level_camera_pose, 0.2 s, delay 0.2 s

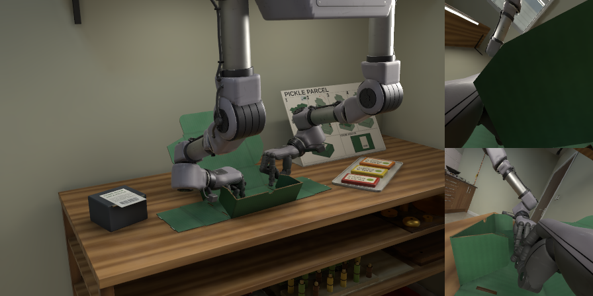R 136 479 1301, -34 86 -38, -82 -47 -32, 0, tips 21 44 80, 20 46 124, 5 44 74, -11 40 66, -27 37 60. L 43 513 1270, 36 83 43, -72 54 -45, 0, tips 21 -44 80, 21 -49 125, 5 -43 74, -11 -40 66, -27 -37 60. Base. Camera 525, -1 27 96, 100 3 0
R534620575466586462418453468000t500500500i500500500m500500500r500500500l500500500 L511628568536583543428554455000t500500500i500500500m500500500r500500500l500500500 B500500500

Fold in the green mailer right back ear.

R548616593463587468412456481000i500501501 L511630567535584542428553455000i500500499m500499500
